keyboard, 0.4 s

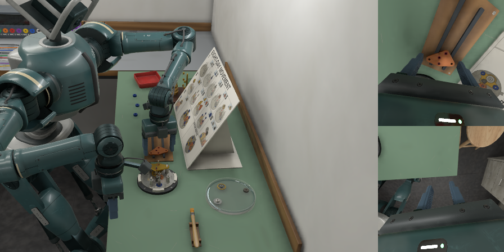R -154 794 820, 0 100 0, 26 0 -96, 40. L -58 909 1231, -1 100 0, 94 1 34, 83. Base. Camera 935, 3 55 84, 100 -5 0

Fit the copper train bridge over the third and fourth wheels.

L> f4
